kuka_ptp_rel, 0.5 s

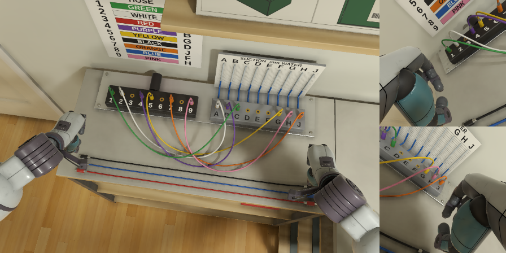R joints 137 66 -97 116 61 -72 52, 751 -327 132, 2 -13 -99, 100 1 2, 3, tips 24 42 133, 26 76 135, 9 54 93. L joints 129 73 -88 115 62 -73 46, 737 395 125, 0 13 -99, -100 -3 -1, 4, tips 24 -41 133, 27 -75 135, 9 -55 92. Torso joints 292. Base. Camera 478 -9 1094, 34 6 -94, 16 -99 -1

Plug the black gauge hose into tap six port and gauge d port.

R: PTP_REL {A1 -2.81, A2 0.52, A3 -4.61, A4 4.44, A5 -11.44, A6 -4.84, A7 1.82}
L: PTP_REL {A1 -3.60, A2 -0.70, A3 -3.07, A4 5.87, A5 -12.17, A6 -5.74, A7 3.18}
